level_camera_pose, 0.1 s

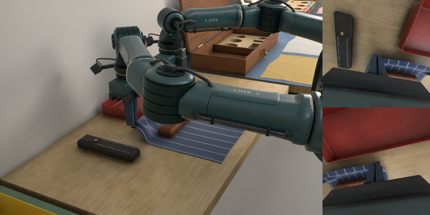R 7 467 1091, -5 100 1, 48 1 87, 2. L -92 468 919, -2 100 2, 49 0 87, 2. Base. Camera 513, -2 43 90, 100 4 0
R502617523495600501548501587002 L477617480498600502549500587002 B500500500

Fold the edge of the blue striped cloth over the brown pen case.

R510611519484598508548501588000 L484611475486599508549500587001
